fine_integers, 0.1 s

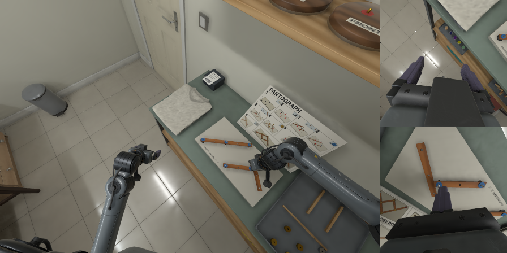R 417 -276 102, 0 0 -100, -30 95 0, 0. L 369 261 164, 47 2 -88, 1 -100 -2, 94. Base. Camera 220 14 866, 42 10 -90, 23 -97 0
41701,-27592,10218,-4714,31027,-1,0,36907,26118,16359,-30286,-17,-7568,9400,0,0,0

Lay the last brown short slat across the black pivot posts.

40665,-30485,9968,-4553,31053,-5,2944,36869,26038,16332,-30294,-22,-7564,9400,-8,-11,-3
